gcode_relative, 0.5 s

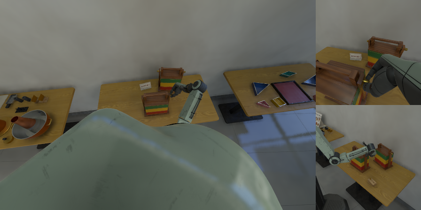R 508 286 990, -49 24 -84, 65 74 -17, 1, tips 19 43 148, 21 72 150, 8 55 75, -14 51 67. Head 43 63. Camera 77 43 1728, 34 31 -89, 68 -73 0

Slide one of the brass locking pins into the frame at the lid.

G91 G1 X0.6 Y-0.5 Z-0.2 A0.0 B0.0 C0.0 S4.0
M100 (thumb) -2.1 -14.9 3.8
M100 (index) -1.8 14.1 4.0
